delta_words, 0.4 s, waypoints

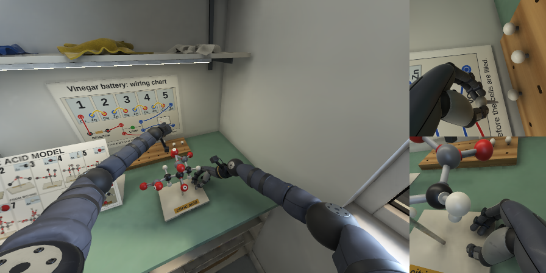R -43 554 429, -64 68 -36, -36 15 92, 22, tips 15 28 124, 24 65 125, 6 65 125, -10 41 66, -22 39 60. L -277 476 763, -54 59 60, -68 11 -72, 15, tips 15 -31 125, 23 -61 125, 7 -62 125, -10 -42 58, -22 -41 53. Base. Head 22 33. Camera 590, 0 54 84, 100 0 0

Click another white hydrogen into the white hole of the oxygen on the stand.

R right 1 down 19 near 4 tipnear 1 ccw 1 tipright 1 open 10t500500500i500500500m496518506r500500500l500500500 L right 58 up 11 near 1 tipaway 9 cw 20 tipleft 18 close 15t500491498i500503499m499504499r500499498l500500500 B500500500 E499500
